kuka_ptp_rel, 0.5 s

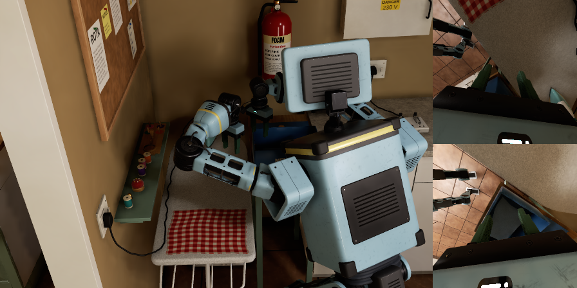R joints 135 -5 -88 67 107 -98 -36, 494 85 1082, 0 0 -100, 95 32 0, 56. L joints 144 53 -95 112 -69 98 -11, 441 249 1081, 0 0 -100, 95 31 0, 56. Torso joints 403. Base. Camera -1013 944 2095, 78 -34 -52, -43 -90 -6

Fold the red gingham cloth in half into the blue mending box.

R: PTP_REL {A1 0.00, A2 0.10, A3 0.01, A4 0.14, A5 0.01, A6 0.02, A7 0.04}
L: PTP_REL {A1 0.02, A2 -0.06, A3 0.01, A4 0.02, A5 0.02, A6 0.00, A7 0.07}
SET_base({forward 1.8, left 5.7, turn_left 16.48})
